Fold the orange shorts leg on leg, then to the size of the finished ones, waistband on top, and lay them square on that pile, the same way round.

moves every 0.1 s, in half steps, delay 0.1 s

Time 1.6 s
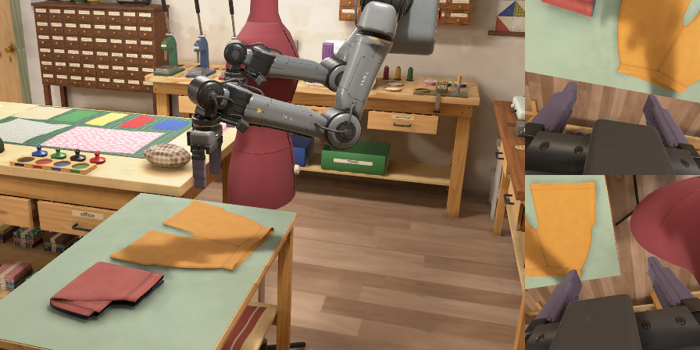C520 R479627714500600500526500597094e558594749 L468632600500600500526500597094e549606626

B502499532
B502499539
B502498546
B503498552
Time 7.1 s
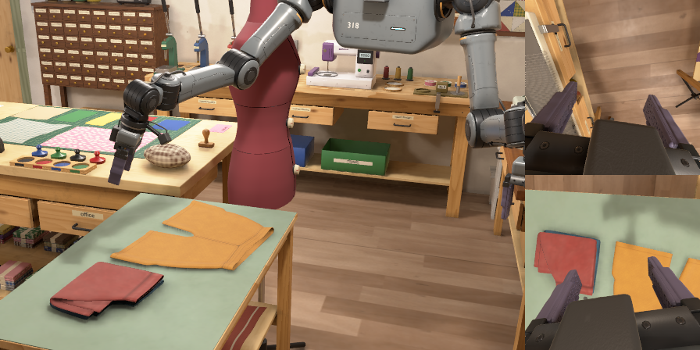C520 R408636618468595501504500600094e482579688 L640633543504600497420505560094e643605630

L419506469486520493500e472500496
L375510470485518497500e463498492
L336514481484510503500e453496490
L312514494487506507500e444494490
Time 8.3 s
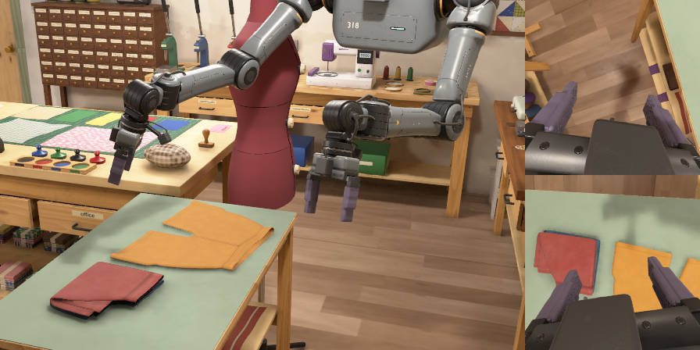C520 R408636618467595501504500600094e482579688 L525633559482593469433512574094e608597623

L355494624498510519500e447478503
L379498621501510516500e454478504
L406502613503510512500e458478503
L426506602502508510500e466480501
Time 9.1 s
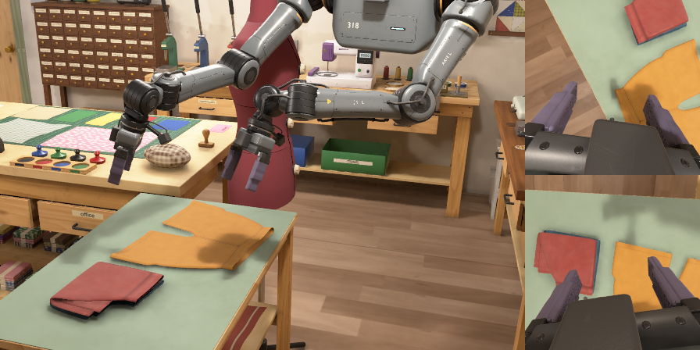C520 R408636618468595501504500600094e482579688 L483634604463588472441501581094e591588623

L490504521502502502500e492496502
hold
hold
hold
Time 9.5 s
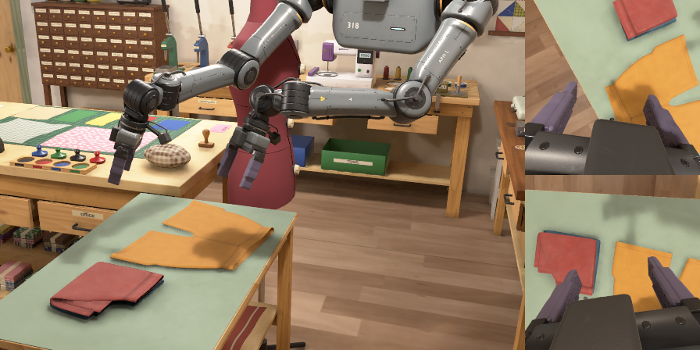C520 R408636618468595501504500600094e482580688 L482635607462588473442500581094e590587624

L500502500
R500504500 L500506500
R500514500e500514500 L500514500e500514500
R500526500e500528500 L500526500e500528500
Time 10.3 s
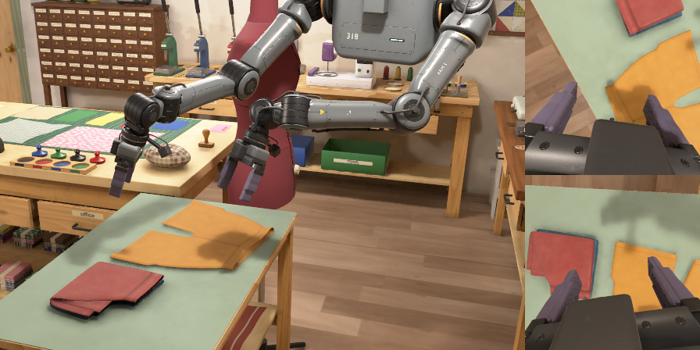C520 R408647618468595501504500600094e483589688 L481646608462588473442500581094e591597624

R500540500e500538500 L500542500e500538500
R500538498e500538500 L500538500e500538500
R500536500e500538500 L500536500e500540500
R502538500e500540500 L500538500e500540500
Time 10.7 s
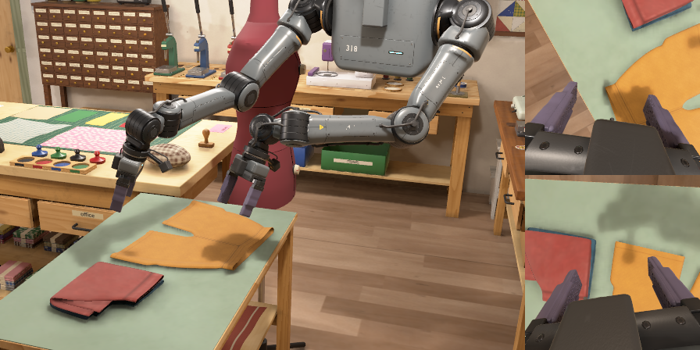C520 R408656618468595501504500600094e483598688 L481656608462588473442500581094e591606624

R500538500e500540500 L500536500e500540500
R500538500e500540500 L500538500e500540500
R500540500e500540500 L500540500e500540500
R500542500e500540500 L500542500e500540500
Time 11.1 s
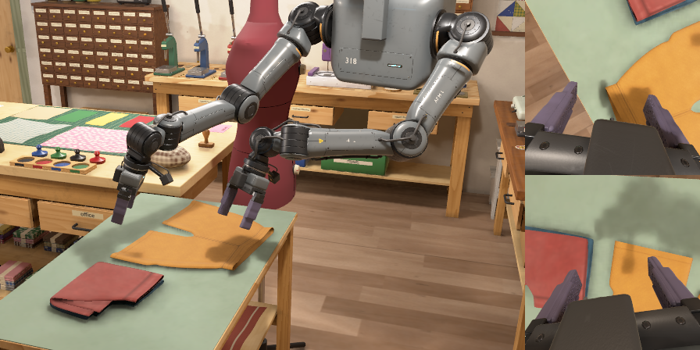C520 R408665618468595501504500600094e483607688 L481664608462588473442500581094e591615624

R500540500e500540500 L500540500e500540498
R500538500e500540500 L500538500e500540500
R500536500e500538500 L500536500e500540500
R500536500e500538500 L500538500e500538500
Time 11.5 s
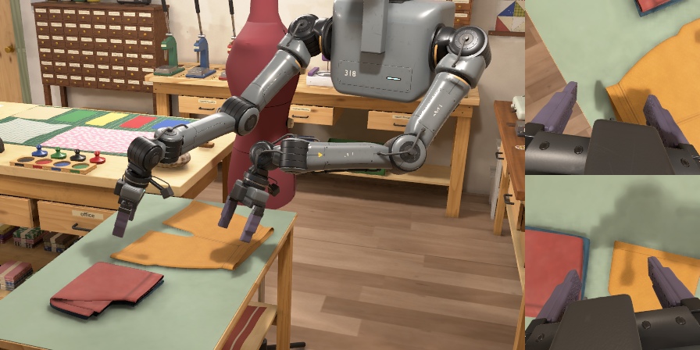C520 R408674618468595501504500600094e483616688 L481673608462588473442500581094e591624624

R500538500e500538500 L500538500e500538500
R500538500e500538500 L500538500e500538500
R500536500e500538500 L500536500e500538500
R500528500e498538500 L500530500e500538500
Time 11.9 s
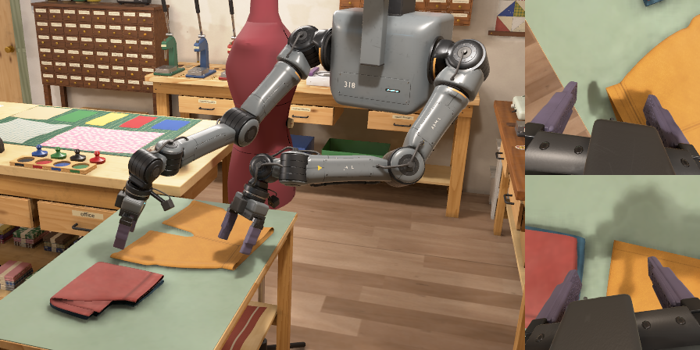C520 R408682618468595501504500600094e483624688 L481682608462588473442500581094e591632624

R500518500e498530502 L500518500e500530500
Re500514500 Le500514500
hold
hold
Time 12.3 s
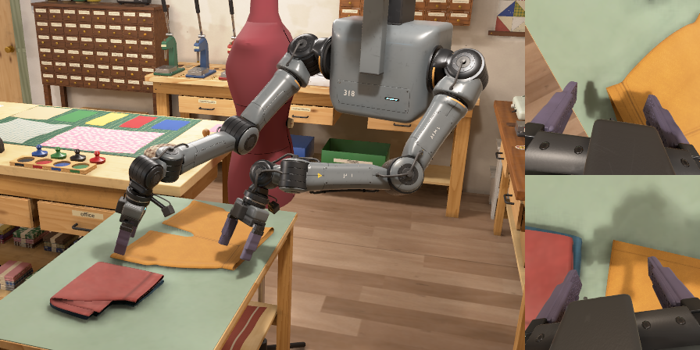C520 R408684618468595501504500600094e483628688 L481684608462588473442500581094e590636624

hold
hold
R500504500500500500460 L500504498500500500460
R498506500500500500460 L498506498500500500460
R498508500500500500460 L498508498500500500460
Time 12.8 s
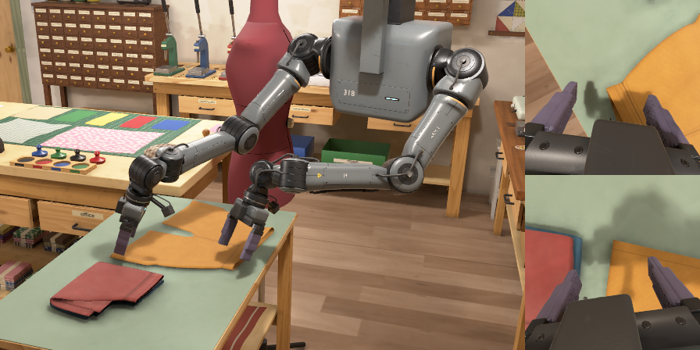C520 R408685618468595501504500600094e483628688 L481684607462588473442500581094e590636624

R498512500 L496512499
R498514500500500500460 L494514499500500500463
R496516501500500500470 L493516497
R494518501 L493518497
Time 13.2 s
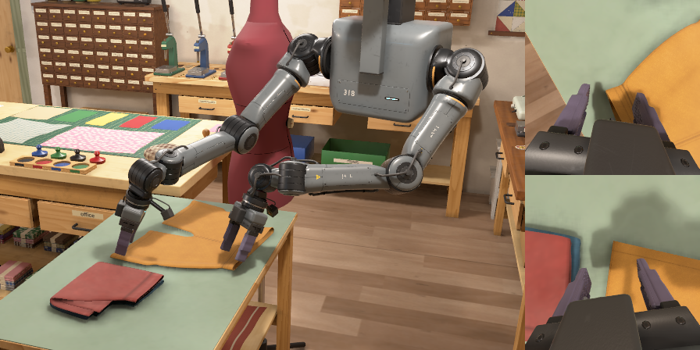C520 R407687618468595501504500600051e482627687 L480687607462588473442500581053e589635624

R497518503 L493518497
R497518503 L491516498
R496518501 L493516497
R496514499 L493514497
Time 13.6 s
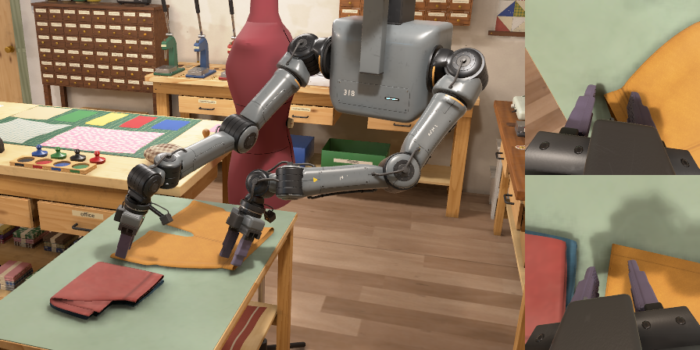C520 R407692619468595502504500600042e482626686 L479691607462588473442500582046e588634624

R498512500 L496514499
R498510502 L496510501
R498506500 L498506500
hold
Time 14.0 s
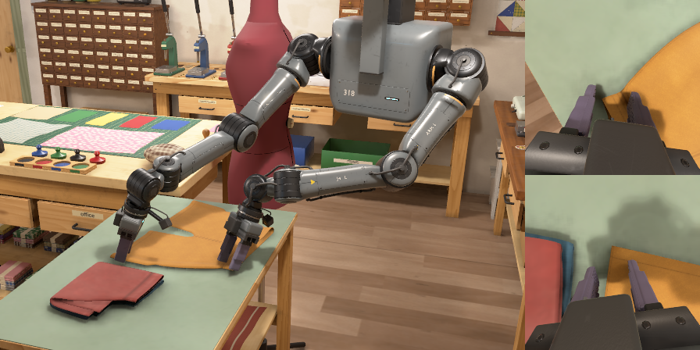C520 R406694619468595501504500600042e482625685 L478694606462588473442500581046e587633624

hold
hold
R500502502
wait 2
R500502502
hold
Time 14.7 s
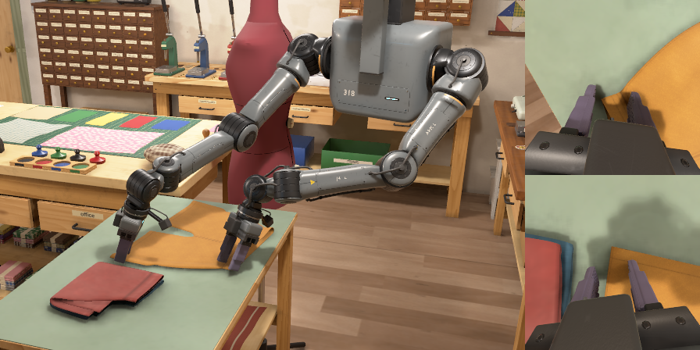C520 R406694619468595501504500600042e482626685 L477694606462588473442500581046e587633624

hold
hold
hold
L500502498
R498502500 L498504498
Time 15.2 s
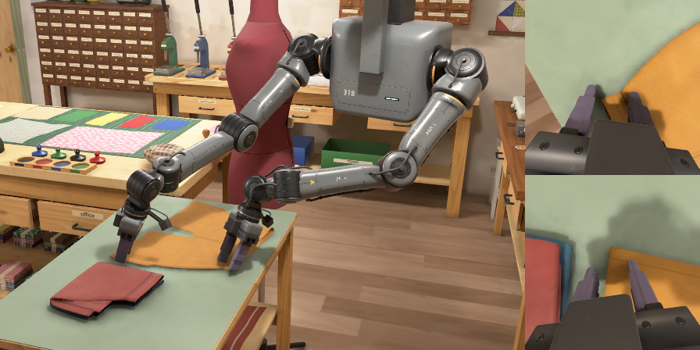C520 R406695619468595501504500600042e482626685 L477694606462588473442500581046e586633624

R498504500
hold
R500502498 L500502500
R500502498 L500504498
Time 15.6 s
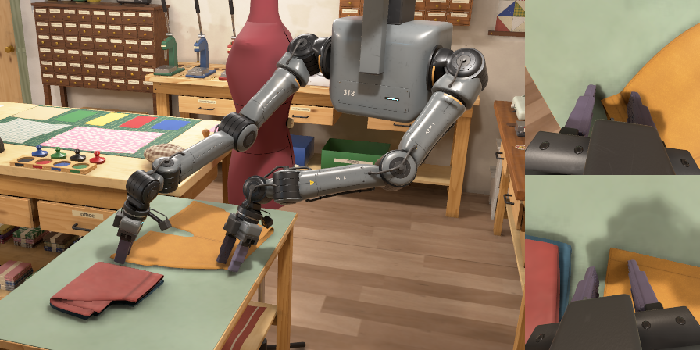C520 R406695619468595501504500600042e482625685 L477694606462588473442500581046e586633624

R500502500 L498504498
R500502500 L498504498
R498504500
hold
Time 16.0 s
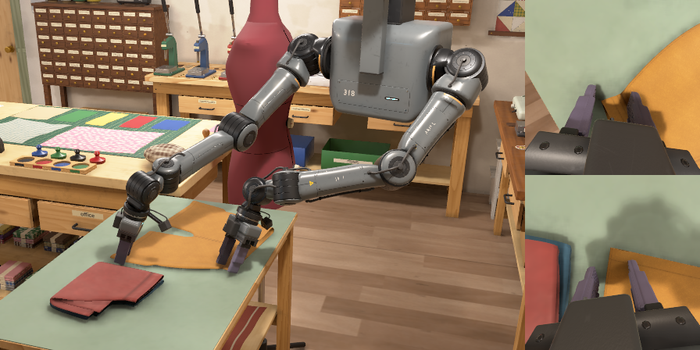C520 R405696619468595501504500600042e482625685 L477695606462588473442500582046e586632624

L500504500
L500504500
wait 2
R500504500
L500504498498498498500
hold
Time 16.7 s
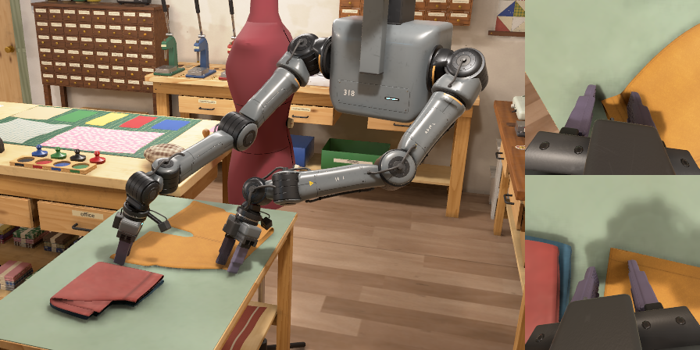C520 R405696619468595502504500600043e482624684 L477695606462588473442500581046e585632624

hold
R500504500500500500496 L502506500500500500496
hold
hold
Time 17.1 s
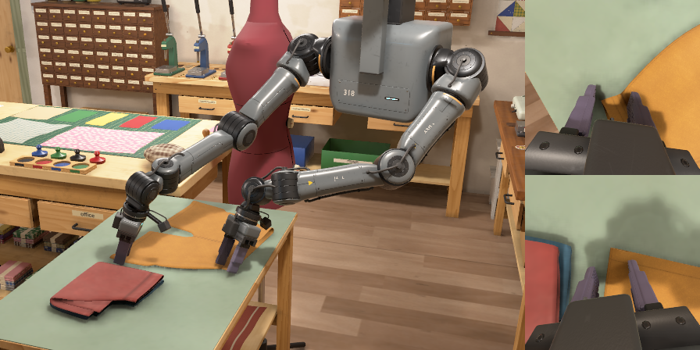C520 R405696619468595502504500600043e482624684 L476695606462588473442500581045e585632625

hold
hold
hold
R500504502500500500495 L502506500500500498495
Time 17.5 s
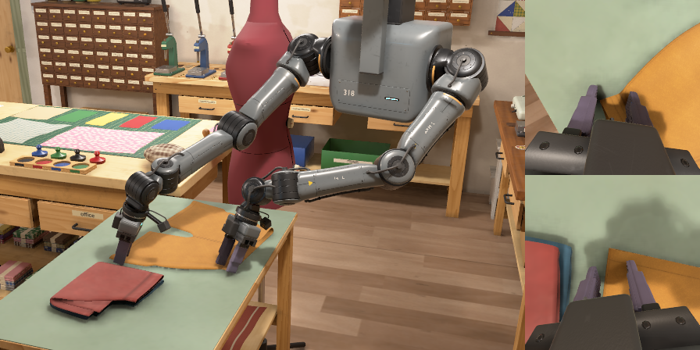C520 R405696619468595502504500600039e482624684 L476695606461588473442500581042e585632625

R501504504
R501504506500500500496 L502506500500500498496
R501506506 L500506502
R501506506498500500496 L500506502498500500495
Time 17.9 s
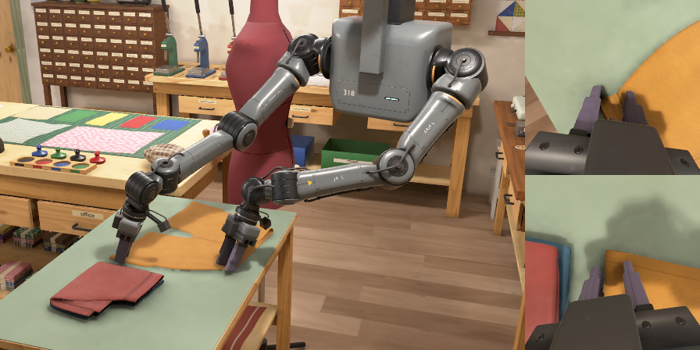C520 R405696619468595502504499600030e482625685 L476695606462588473442500581032e585632625

R502506508 L501506504
R502506508500500500496 L501506504500498498495
R502506508
R501508506500500500496 L501508504500500498496
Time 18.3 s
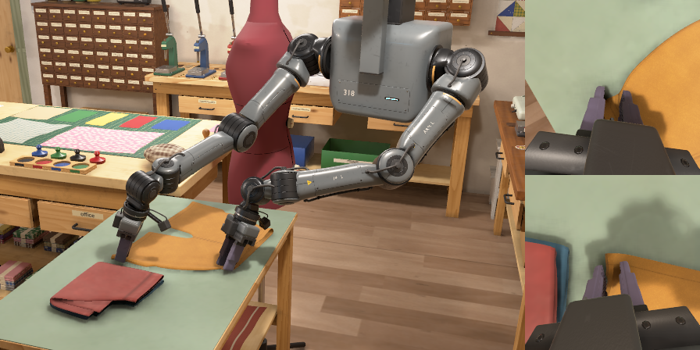C520 R405696620467595501504500600021e482626686 L475695607462588472441500581023e584632625

R502508508
R502508508500500500495 L501506504500500500495
R500508508 L501506506
R502508508500500500497 L501508504500500498496
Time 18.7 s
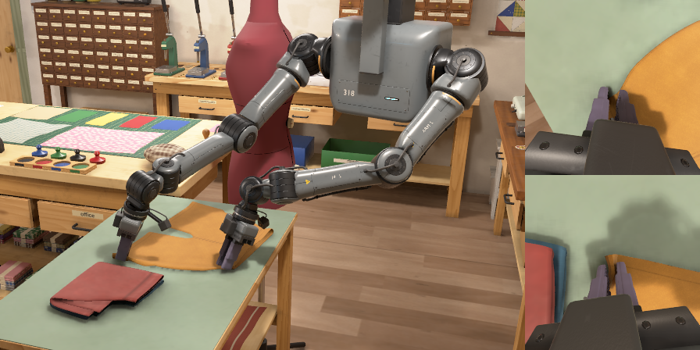C520 R405696621467595501504500600013e482627687 L475695607462588472441500581014e584631626

R502506510 L501508506
R502508510502500500497 L503506505500500500497
R502508508 L501508506
R502508508500500500495 L501508504500500498495
